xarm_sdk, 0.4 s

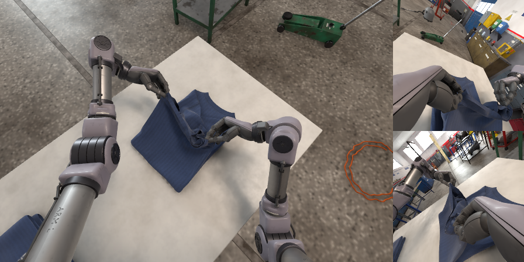R 398 -57 157, -42 81 -40, 90 32 -30, 0, tips 15 49 121, 21 57 126, 5 56 126, -11 50 122, -29 51 110. L 573 102 159, -75 -53 -40, -65 70 31, 0, tips 15 -51 119, 22 -60 126, 5 -57 126, -11 -51 122, -29 -52 110. Base. Camera 216 -2 717, 36 -2 -93, -4 -100 0
right.set_servo_cartesian([397.9, -56.5, 157.0, -143.1, -59.9, 76.4])
right.set_gripper_position(0)
right.move_thumb(15.5, 49.0, 120.5)
right.move_index(21.3, 56.9, 125.6)
right.move_middle(5.0, 56.3, 125.8)
right.move_ring(-11.0, 49.6, 122.2)
right.move_little(-28.8, 50.7, 109.8)
left.set_servo_cartesian([573.2, 102.3, 158.6, 142.5, -59.9, -103.4])
left.set_gripper_position(0)
left.move_thumb(15.3, -51.4, 119.4)
left.move_index(21.5, -59.6, 125.9)
left.move_middle(5.0, -56.7, 125.8)
left.move_ring(-11.1, -50.5, 121.7)
left.move_little(-29.1, -51.9, 109.6)
base.move(0.0, 0.0, 0.0)

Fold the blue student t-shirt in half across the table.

right.set_servo_cartesian([397.8, -56.6, 157.1, -143.1, -59.9, 76.3])
right.move_thumb(20.9, 77.7, 102.4)
right.move_index(19.3, 33.5, 114.5)
right.move_middle(5.0, 42.3, 118.8)
right.move_ring(-11.0, 49.2, 122.1)
right.move_little(-29.2, 51.4, 109.7)
left.set_servo_cartesian([573.1, 102.1, 158.6, 142.5, -59.9, -103.3])
left.move_thumb(20.7, -76.7, 103.1)
left.move_index(19.6, -34.8, 114.7)
left.move_middle(5.0, -43.7, 118.8)
left.move_ring(-11.2, -50.5, 122.1)
left.move_little(-29.3, -51.8, 109.6)
base.move(58.4, -62.6, 0.5)
